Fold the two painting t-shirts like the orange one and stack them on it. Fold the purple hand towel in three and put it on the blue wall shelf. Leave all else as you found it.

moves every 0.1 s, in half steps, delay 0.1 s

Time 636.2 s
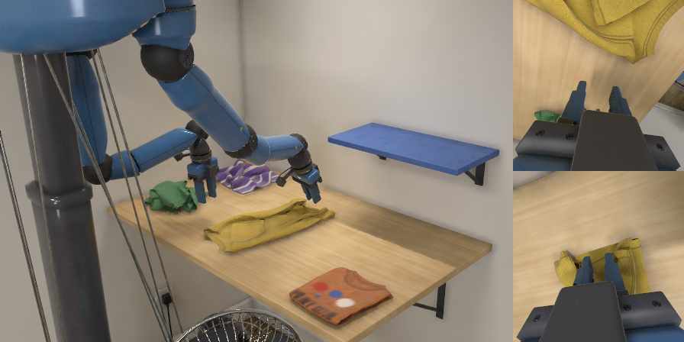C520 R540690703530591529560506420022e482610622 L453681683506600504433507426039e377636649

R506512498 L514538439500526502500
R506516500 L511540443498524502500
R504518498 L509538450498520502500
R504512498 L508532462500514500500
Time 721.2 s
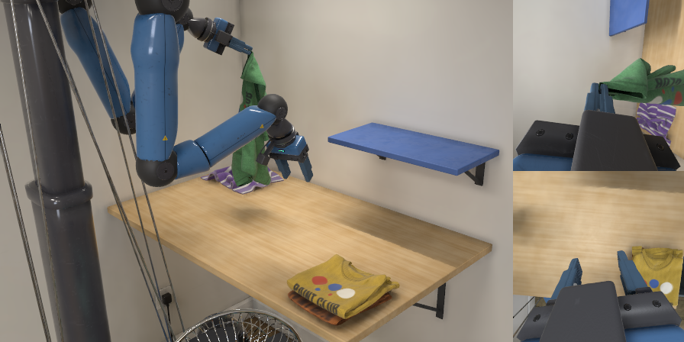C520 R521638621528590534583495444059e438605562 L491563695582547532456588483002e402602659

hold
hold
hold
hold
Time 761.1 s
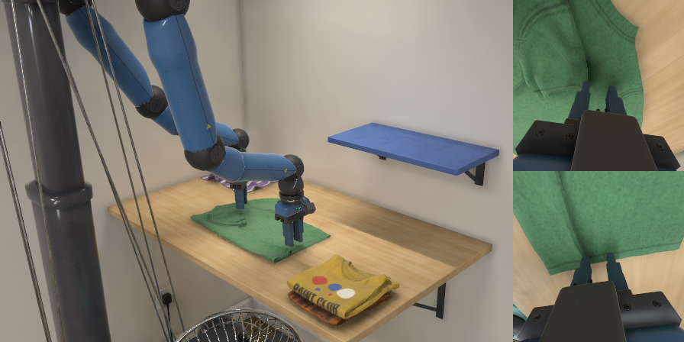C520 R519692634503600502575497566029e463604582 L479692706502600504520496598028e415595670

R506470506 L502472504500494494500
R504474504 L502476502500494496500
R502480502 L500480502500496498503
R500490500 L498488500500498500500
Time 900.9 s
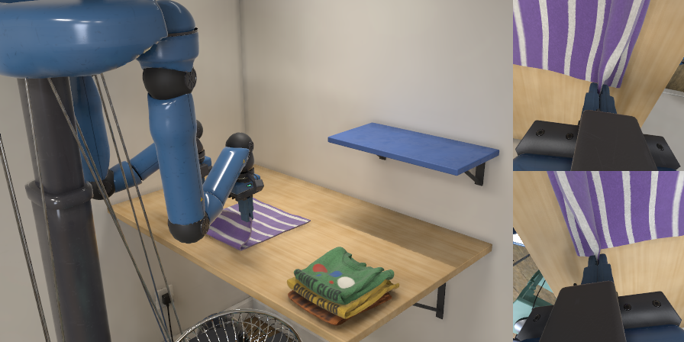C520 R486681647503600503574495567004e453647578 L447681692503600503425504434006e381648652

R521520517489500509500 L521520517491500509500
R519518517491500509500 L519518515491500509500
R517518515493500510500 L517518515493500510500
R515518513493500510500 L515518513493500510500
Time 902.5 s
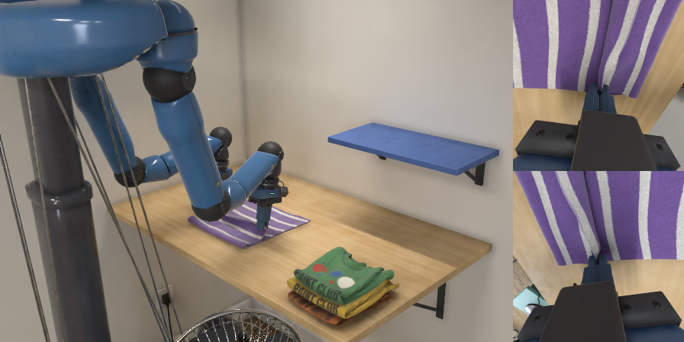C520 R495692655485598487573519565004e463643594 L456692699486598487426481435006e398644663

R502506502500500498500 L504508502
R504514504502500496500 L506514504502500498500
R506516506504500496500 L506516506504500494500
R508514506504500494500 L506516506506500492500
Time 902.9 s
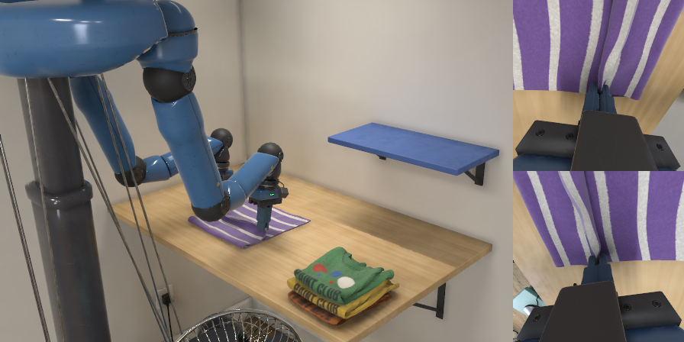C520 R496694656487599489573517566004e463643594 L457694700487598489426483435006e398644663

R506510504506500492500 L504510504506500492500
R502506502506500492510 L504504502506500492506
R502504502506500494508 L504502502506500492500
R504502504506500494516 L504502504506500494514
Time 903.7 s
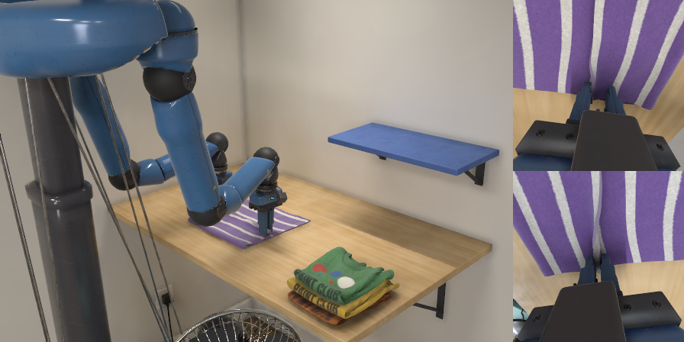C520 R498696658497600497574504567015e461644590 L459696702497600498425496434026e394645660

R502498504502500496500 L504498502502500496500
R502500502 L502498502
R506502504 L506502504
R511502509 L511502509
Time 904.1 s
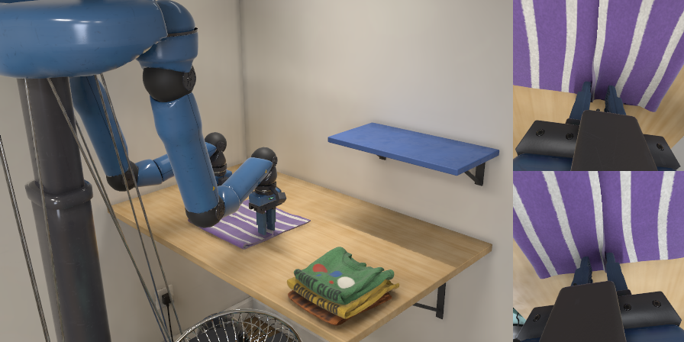C520 R499697659500600499575500567026e460644590 L460696703500600500425500434026e393646660

R513500513 L515500513
R515500513 L513502513
R515500513 L515500513
R515498513 L515498513
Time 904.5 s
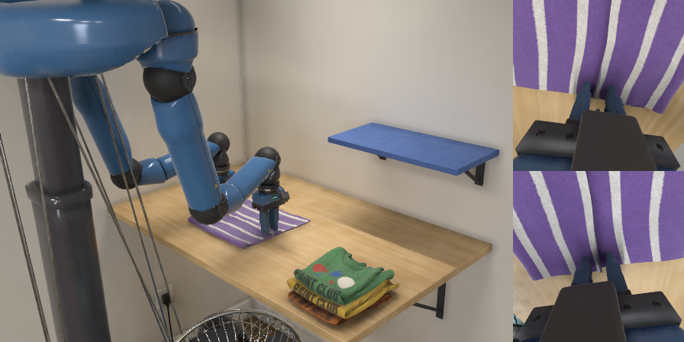C520 R502697661500600499575501567026e463643593 L463697706500600500425499434026e397644662

R515496513 L515496513
R515494513 L515494513
R513486513 L513486513
R511478511 L511478513
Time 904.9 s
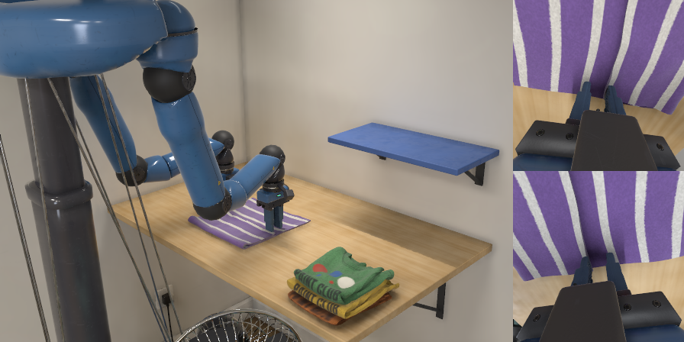C520 R505696664500600500575500567026e464642596 L466696708500600500425500434026e400643664

R511472511 L511472511
R509470509 L509472509
R506482504 L506480504
hold
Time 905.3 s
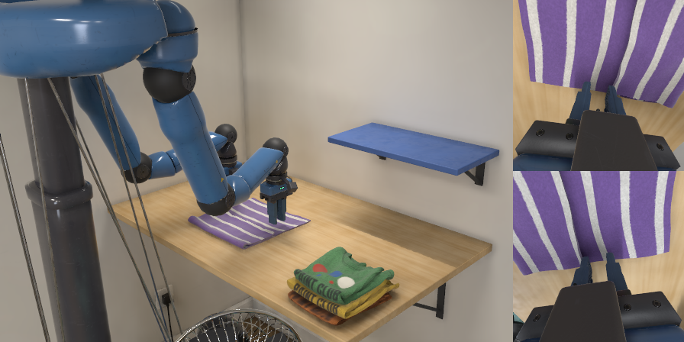C520 R507690667500600500575500567026e467640599 L468690711500600500425500434026e403642667

hold
L500500500
R502498502500500500503 L502500502500500500503
R511500509 L509502509
R523504517500498502505 L521504519500500502505
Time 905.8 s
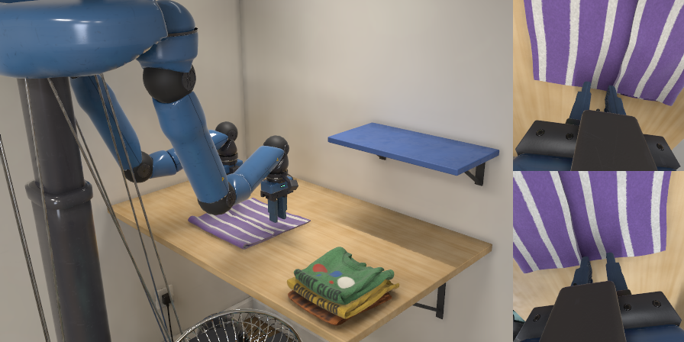C520 R508690667500600500575500567027e468640600 L469690711500600500425500434026e404642667

R532506528498498504500 L532506528498500502500
R542508535498498504503 L538506534498500502507
R546508537498496502500 L542508537498500504500
R548506537498496502500 L544508537498500504500
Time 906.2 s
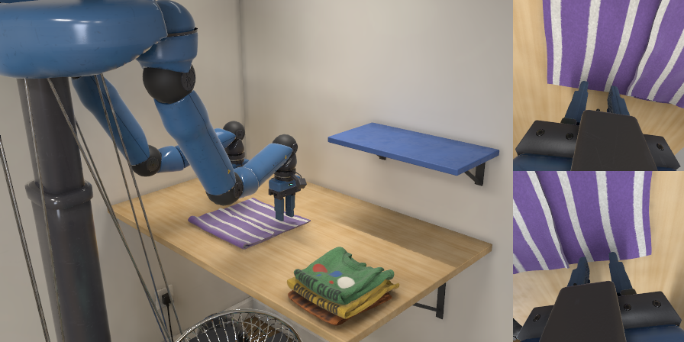C520 R516692673497600498573503568034e475634609 L476691718498600498425497434034e413636674

R546506537498496502500 L542506537498500502500
R542506535498496502504 L538506534498500502504
R536504528498498502500 L532504530498500502500
R529502522 L525502524498500502500
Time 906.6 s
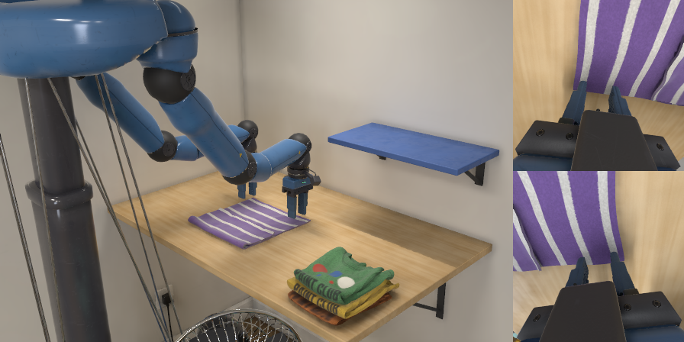C520 R526693681495600496571506570038e484623620 L485693726495600496425494434038e424627683

R515502513500500500500 L513500511
hold
hold
L498498500
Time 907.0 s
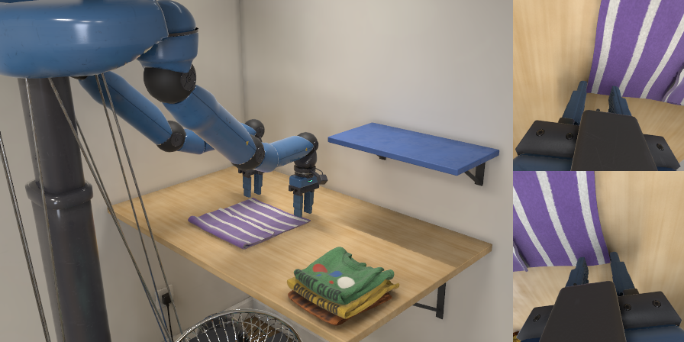C520 R528694684495600495571507570038e486619622 L488693728494600495425493434038e426624684

hold
hold
R502506500 L502508502
R504514502 L504516502
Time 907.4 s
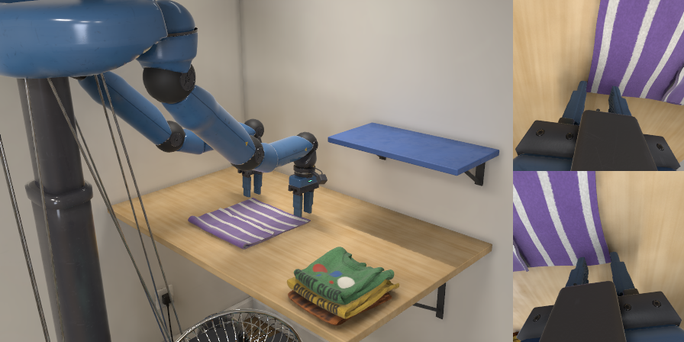C520 R528694684495600495571507570038e486619622 L487693728495600495425493434038e426624684

R504518502 L504518502
R502520500 L504520502
R500520500 L502520502
R500516500 L500516500
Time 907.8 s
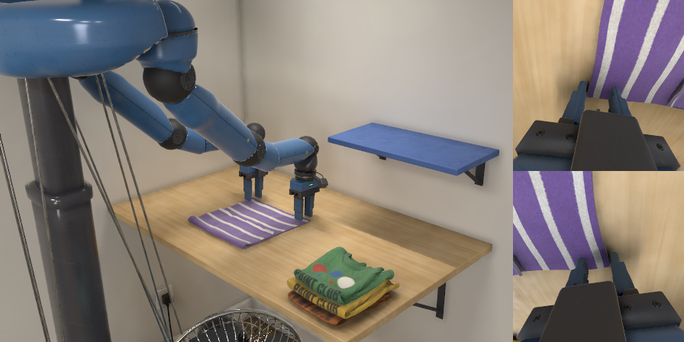C520 R529698684495600495571507570038e488616624 L488698729494600495425493434038e428622686

R498508500 L498508500
hold
hold
L500502500
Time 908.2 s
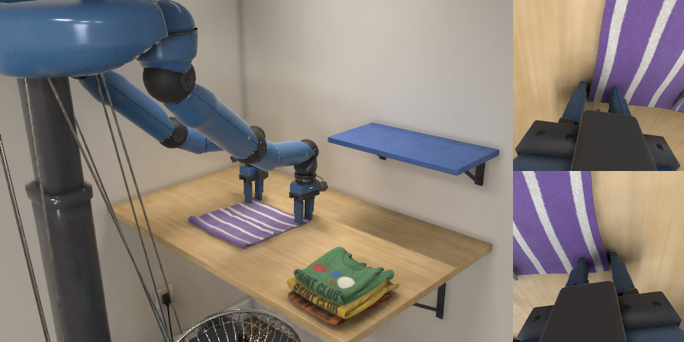C520 R529700684495600495571507570038e488616625 L488700729495600495425493434038e428622686

hold
hold
R500502500500500500494 L500502500500500500494
R500504500500500500488 L500504500500500500488
hold
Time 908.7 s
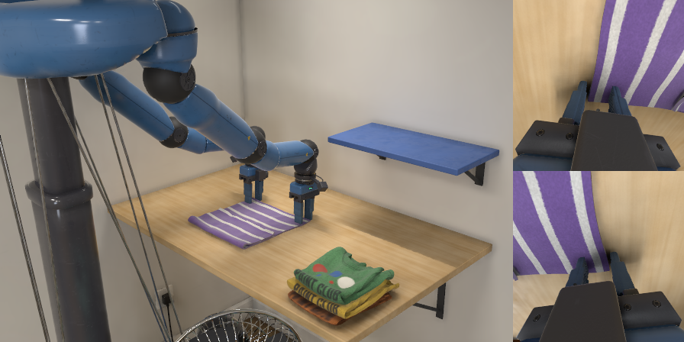C520 R529700684495600495571507570038e488615625 L488700729494600495425493434038e429622686

hold
R502502502500500500497 L502504500500500500497
hold
hold
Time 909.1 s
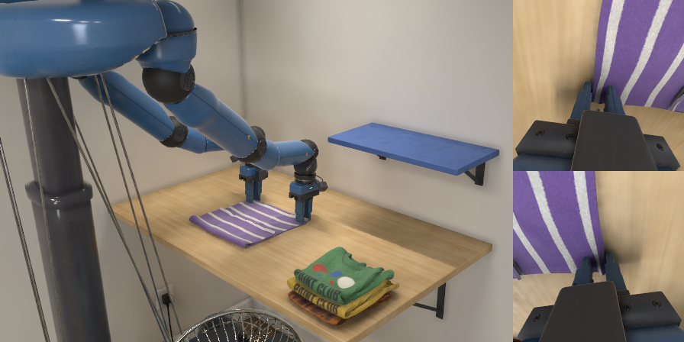C520 R529700684495600495571507570024e489615625 L488700728494600495425492434024e429621686

hold
R502502500500500500494 L500504500500500498493
hold
hold
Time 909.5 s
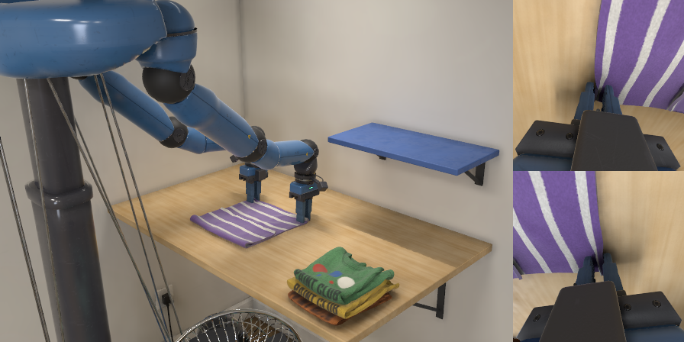C520 R529700684495600495571508570018e489615626 L488700728495600495425493434017e429622686

hold
R502504500500500500493 L500504502500500500493
hold
hold
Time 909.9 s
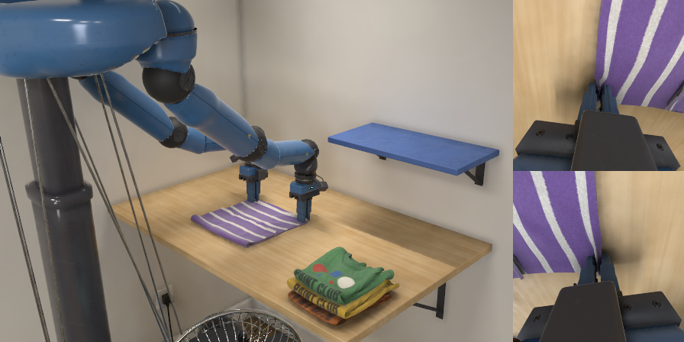C520 R529700684494600495571508570012e489614626 L488700728495600495425493434011e428622686

hold
R500504500500500498496 L502504502502500500496
hold
hold
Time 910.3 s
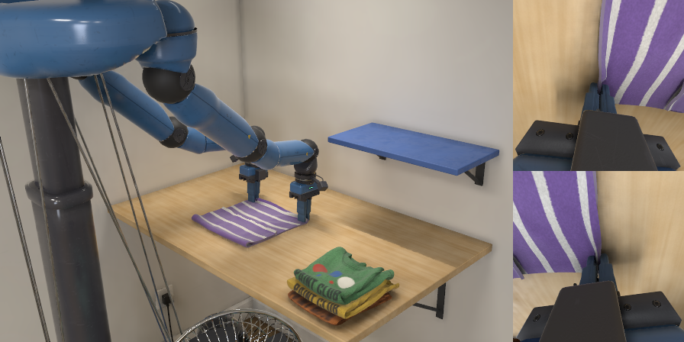C520 R529700684495600495571507570008e488615625 L488700729495600495425493434006e429622686

L500504500
hold
R500504500
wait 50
R500500500502500498500 L500500500502498498500
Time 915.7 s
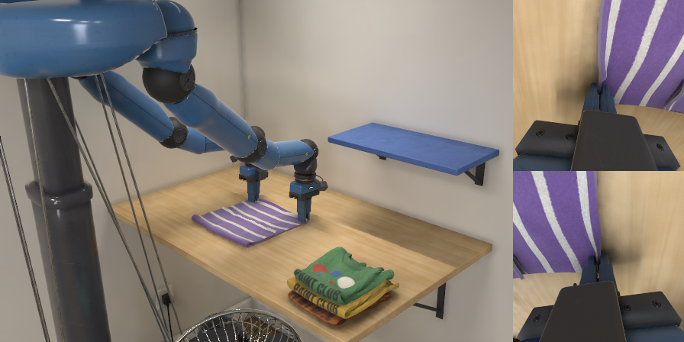C520 R529700684495600495571507570008e488615625 L488700728495600496425493434006e428622686

R498496500504502498500 L498494498502498496500
R496490498504504496500 L496488496504498494500
R496486496504504494500 L496484496506498494500
R492482494506502494500 L494480494506498494500
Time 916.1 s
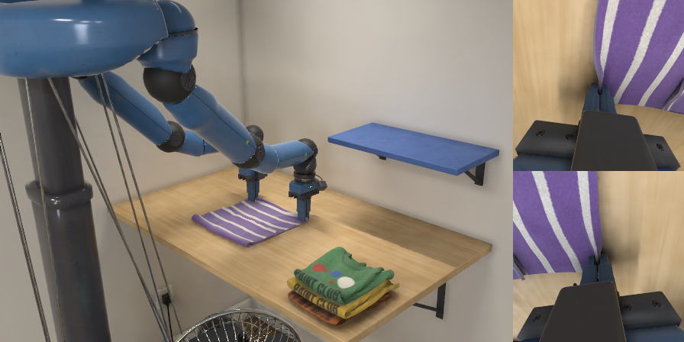C520 R529698684497600497572504569006e485621621 L488698728498600498426497433005e424627683

R490480493506502492500 L491478491506500492500
R491476491506502492500 L489476491506500492500
R489472489506502492500 L487472489506500492500
R485470487506500492500 L487470487506500492500
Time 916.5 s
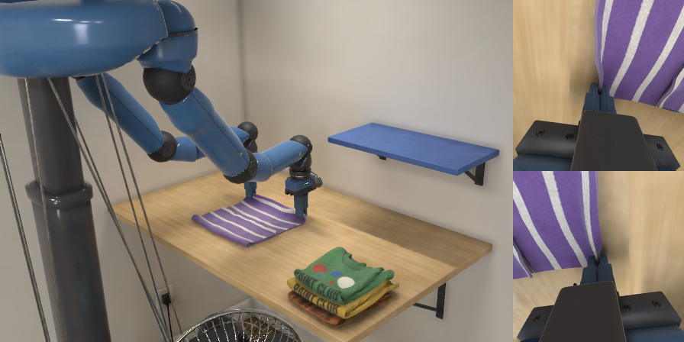C520 R527693682503600502573496568006e479629614 L486693726503600503426505432005e418633678

R483470485508500492500 L485470485506500492500
R481470483509500491500 L483470485506500492500
R479470483507500490500 L479472483506500492500
R479470483506500492500 L477472481508500492500
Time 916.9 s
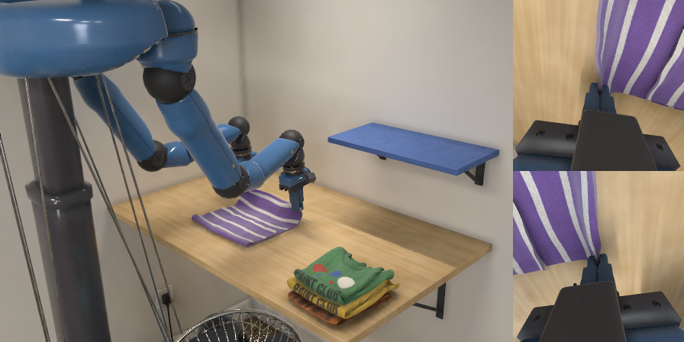C520 R523687679509599508573488567006e474634608 L483687724509599508427512433005e412637674

R477472479506500492500 L477472481508500492500
R473474476506500492500 L475474478506500492500
R471476476506500492500 L473476476506502492500
R472482474508500492500 L472482474507502490500
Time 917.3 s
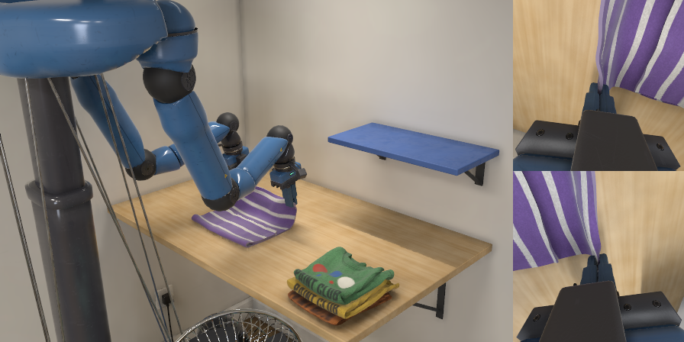C520 R518680674515598514572479566006e467641598 L477680718515598514428521434005e402642666

R470488472508502492500 L470486474507500490500
R468490472507502490500 L468490472508500492500
R468490472507500490500 L468492472508500492500
R468492472509500491500 L468494472509500491500
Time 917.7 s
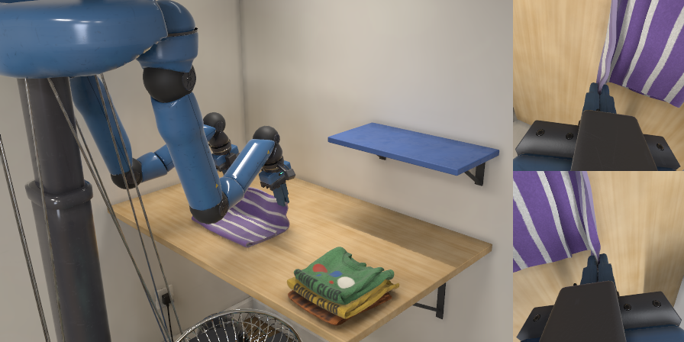C520 R511677668522596519571470564006e459645588 L470677712522595520429530436005e392646659

R468496472509500491500 L468496472509500491500
R468502472508500492500 L468502472507500490500
R468506472508500492500 L470506472507500490500
R470510472507500490500 L470510474508500492500
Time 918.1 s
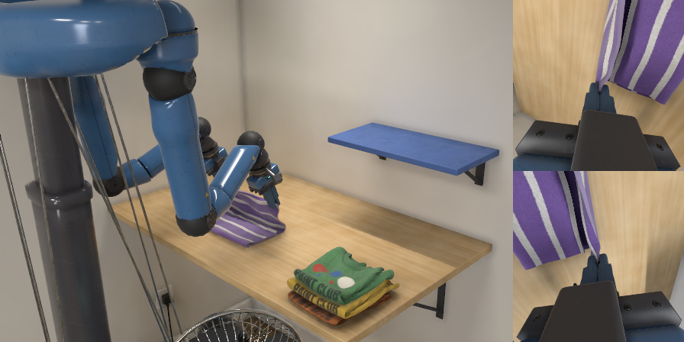C520 R504677662528592526569462562006e452647577 L463677706529592525432539438005e380648651

R472514474507500490500 L472514474508500492500
R471516476506500492500 L473516476506500492500
R473518476506500492495 L473518476506502492500
R475518476506500492500 L475518478506502492500
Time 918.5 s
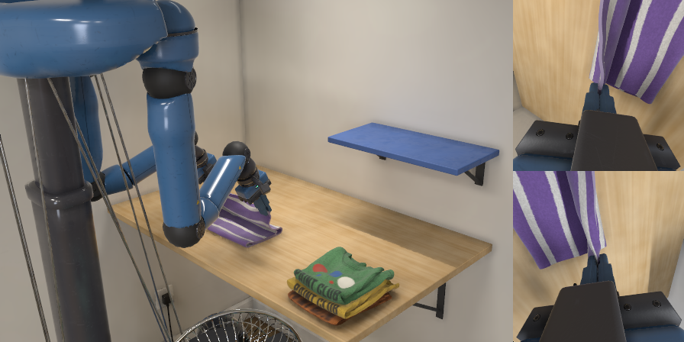C520 R497680656534589530566454560006e447648565 L457680701534589531434546441005e368647644

R477518479506500494500 L477518481506500492500
R477518481506500494500 L479516483506500494500
R479518483504500494500 L479518483504500494500
R481518485504500496500 L483518483504500494500
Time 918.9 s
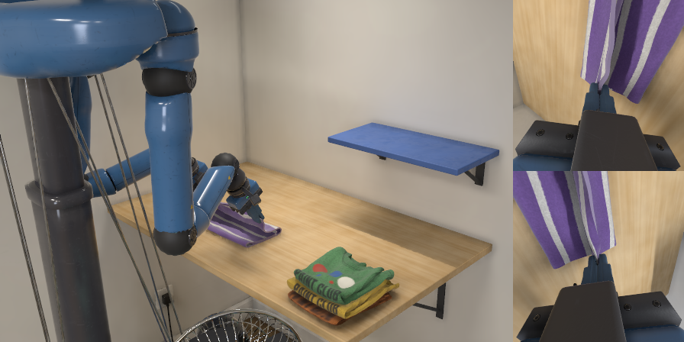C520 R492684651539586534563448558004e444647556 L452684696539585535436552443005e358645639

R485518485504500496500 L485518485504500496500
R487518487504500496500 L485518489502500496500
R487516489504500496500 L487518489502500496500
R489514491504500496500 L489514489502500496500
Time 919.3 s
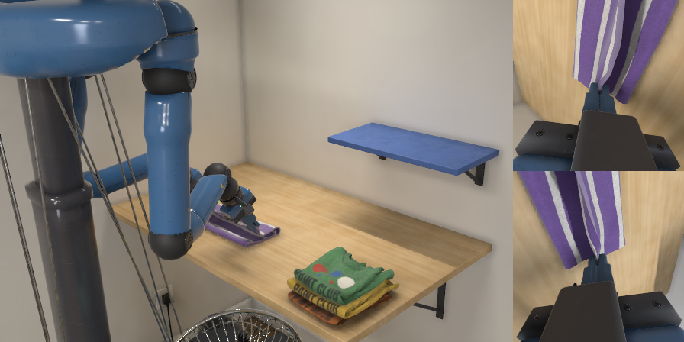C520 R489688648541583537562445556004e443646549 L449688693542583537438555444005e352643637

R491514491502500496500 L491512491502500498500
L494506496502500498500
R498502498
L500500500
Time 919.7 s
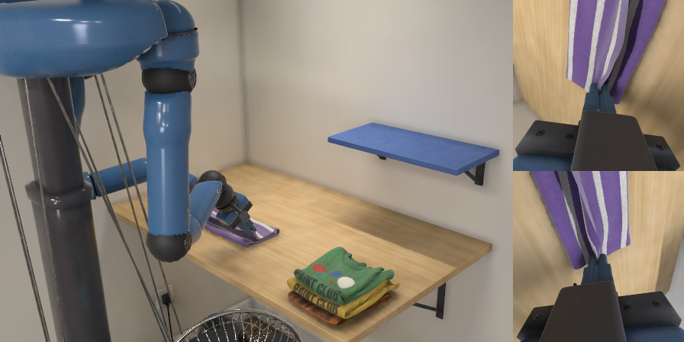C520 R487690647543582538561443555004e443645547 L447690692543582538439557445005e349642636

hold
hold
R496504498496500506500 L496506498494500508500
R492512496487500515500 L492514496487500517500
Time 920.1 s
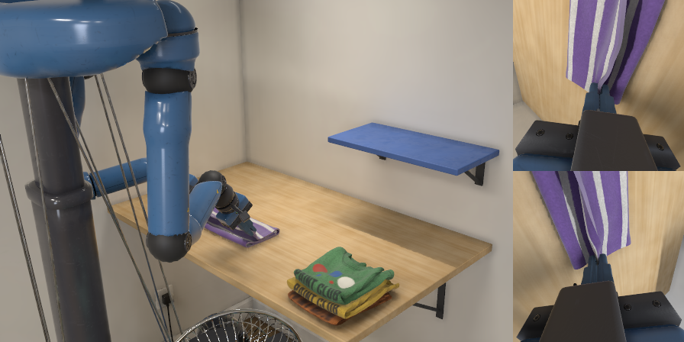C520 R487690647541583537562445556004e443645548 L447690692541584536438555444005e350643636

R494516496481500521500 L492516496483500521500
R496514498479500523500 L494514498479500523500
R496508498481500523500 L496508498479500523500
R496504498481500523510 L498504498481500523507
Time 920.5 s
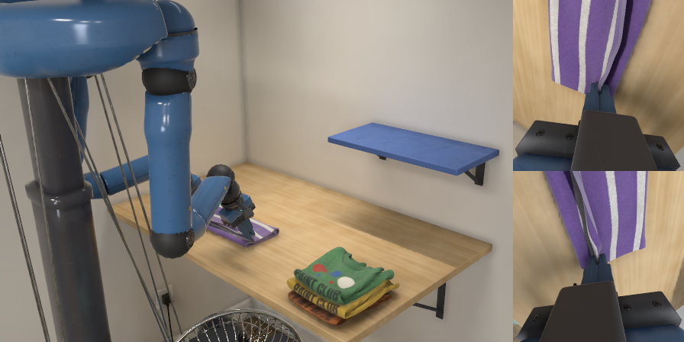C520 R486693646527593524569464562004e444647556 L445693691527594523430535438005e359646640

R496504496483500519508 L496504496485500519500
R494502494485500515516 L496500496487498515515
R492500494487500513500 L494500494489498513500
R492498496489500511513 L492498494491500511506
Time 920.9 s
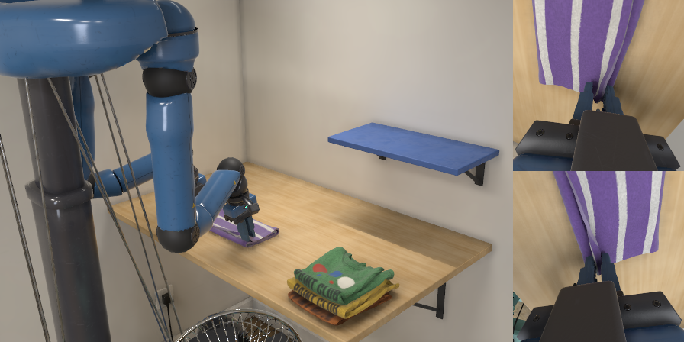C520 R485694645515598513573480566013e446648564 L444694690515598513427520434020e367647643

R494498496491500509500 L492498496491500509500
R496500496494500508500 L494500496492500508500
R496500496496500506500 L496500496494500506500
R498500498496500506500 L498500498498500504500
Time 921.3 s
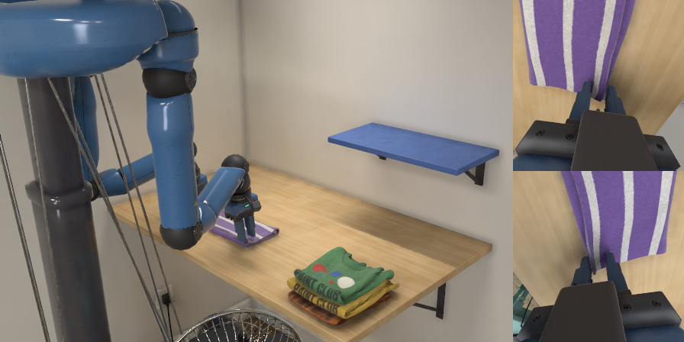C520 R484694644509599508574488567026e447648566 L443694689509599508426512434026e369647644

R496500496 L496500496
R491500491 L491500491500500502500
R487500489 L487500489
R485500487 L487500489
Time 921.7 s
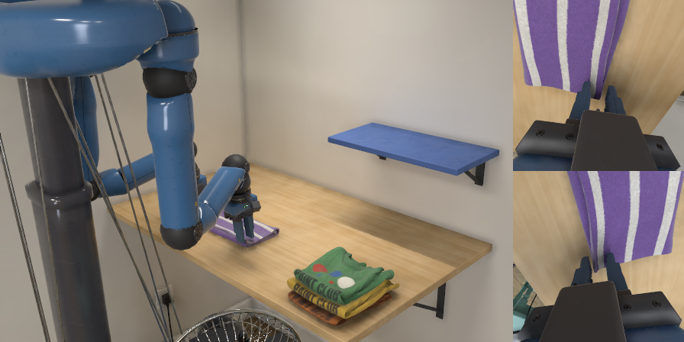C520 R482694642507599507574490567026e447648566 L441694687507599507426510434026e368647644

R485498487 L487498487
R487498487 L487498487
R487496487 L487494489
R489490489 L489490489
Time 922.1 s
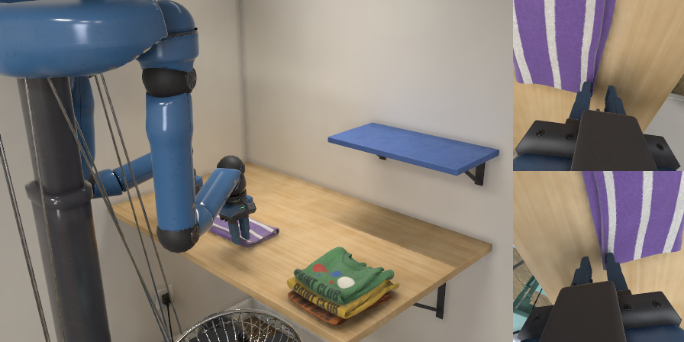C520 R479694639507599507574490567026e446647562 L439693685507599507426511434026e365647642

R492482494 L491484491
R494478496 L494480496
R500476500 L500476500
R504478504 L504478504
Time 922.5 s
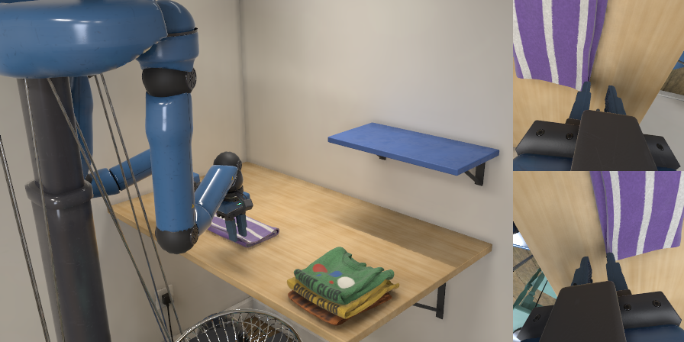C520 R478689639508599507574490567026e446647561 L437689684508599507426511434026e364647642

R504486504 L504484504
hold
hold
L500500500
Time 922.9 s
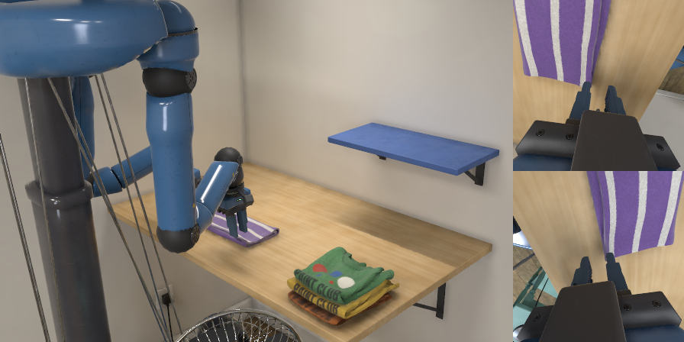C520 R478687639507599507574490567026e446648562 L438687684507599507426510434026e365647643

R500498500500500500505 L502500500500500500505
R500502508500500498500 L508502498
R499506518502500498513 L516506495500500498513
R498508528504500498500 L526508494502502496500
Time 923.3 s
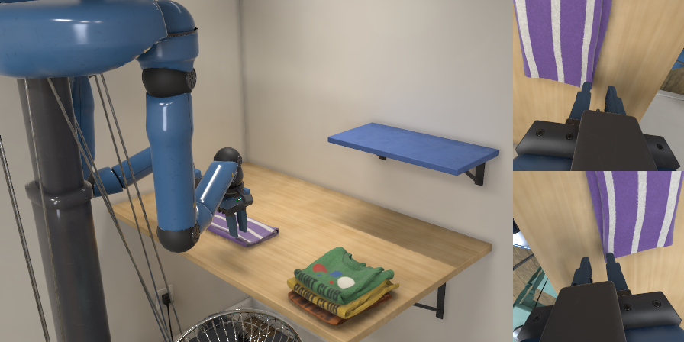C520 R478688641508599507574489567030e446648563 L440688684508599507426511434026e366647643

R496508532504500496517 L533510492504502496521
R494510534504502494500 L535510492504500494500
R496510536504502496505 L535510492504500494505
R496510532502500496500 L530508494
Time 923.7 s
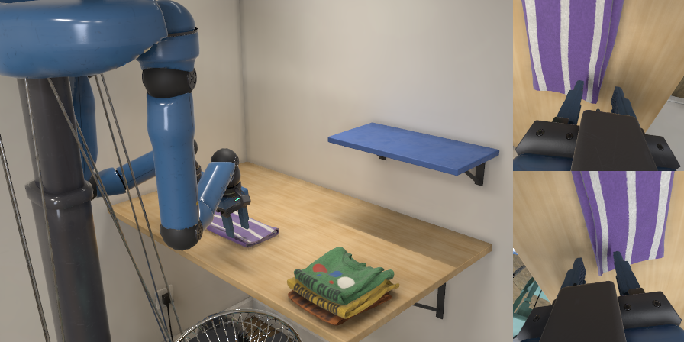C520 R477690648511599510574485566052e448648567 L447690682511599511426516435052e368647645

R496508526 L526506494502500496500
R497504514502500498500 L516504495
R500500504 L504502498
hold
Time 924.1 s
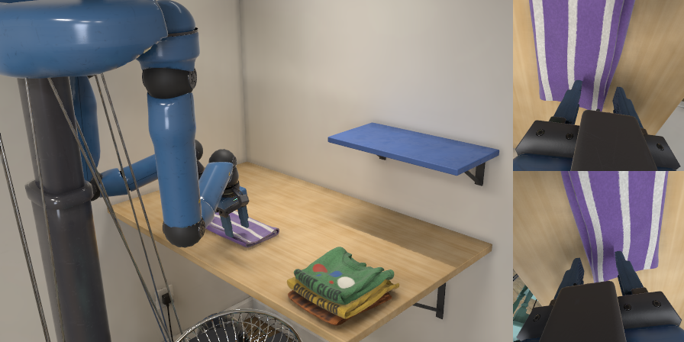C520 R477691652513599511574483566052e449648569 L451691681513598512426517435052e370647646

hold
R502506502 L502504502
R504512504 L504512504
R504516504 L504516504
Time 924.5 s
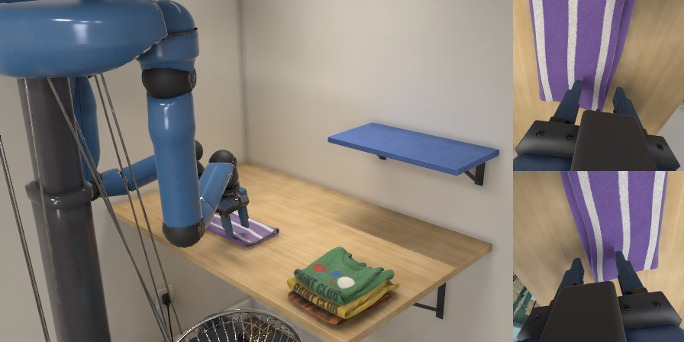C520 R477693652513599511574483566052e449648570 L451692682513598512426518435052e370647646

R504518502 L502518502
R502518500 L502520502
R500520500 L500520500
R500518500 L500516500
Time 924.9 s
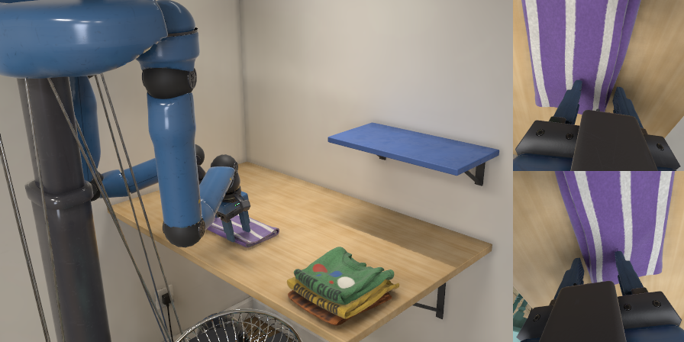C520 R477697653513599511574483566052e449648570 L452697682513598512426517435052e370647646

R500512500 L500514500
R500506500
hold
hold
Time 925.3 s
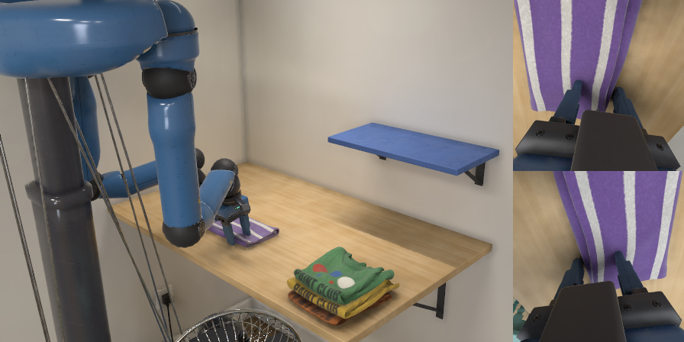C520 R477699653513598511574483565052e449648569 L452699682513598512426518435052e370647646

hold
R500502500502500500494 L500502500500500500494
R500502500502500498488 L500502500502500498488
R502502500502500496500 L502500502502500496500
R504500502502500496482 L504500502502500496482
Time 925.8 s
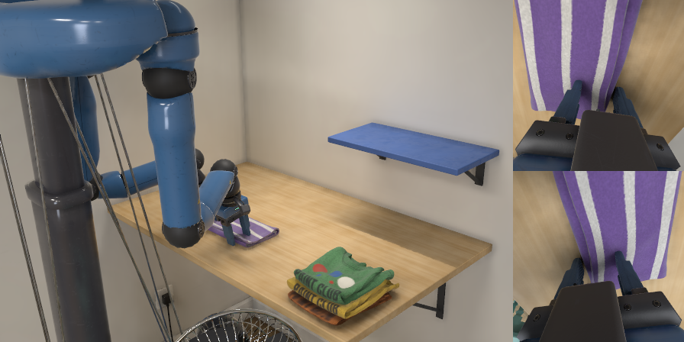C520 R477699653514598513573481565045e448648569 L452699682514598513426519435050e369647646

R504500504502500498500 L504502504502500498500
R504502504502500498490 L504502504504500498491
R506502504502500498500 L506500504
R504500502502500496496 L504500504502500498495
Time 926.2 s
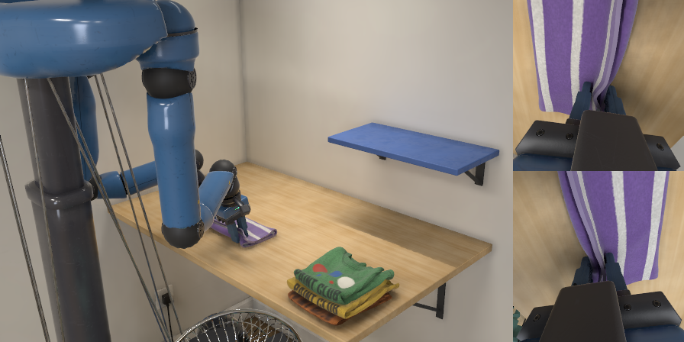C520 R478699654516598515573478565025e448648568 L453699683516598515427522435026e369647646

R506500502502500496500 L504500504502500496500
R506502504502500498493 L504502504502500496493
R506502504502500498500 L506502504502500496500
R504502504502500496492 L506502504502500498492
